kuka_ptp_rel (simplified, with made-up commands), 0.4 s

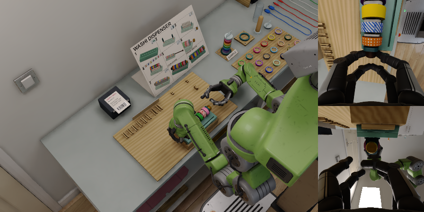R joints 21 -8 28 56 139 -140 -144, 421 -72 143, 2 100 0, -100 2 -5, 22, tips 19 -51 147, 18 -12 125, -18 23 147, -18 -23 147. L joints -9 -25 42 97 128 135 139, 418 151 104, 14 0 -99, -99 -2 -14, 19, tips 18 17 145, 18 -18 145, -18 -4 145, -18 5 145. Torso joints 778. Base. Camera -85 640 1462, 42 -33 -84, -68 -74 -5

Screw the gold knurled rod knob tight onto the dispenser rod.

R: PTP_REL {A1 0.01, A2 0.46, A3 -0.25, A4 -0.35, A5 1.04, A6 -2.04, A7 -0.94}
L: GRIP(3.8)
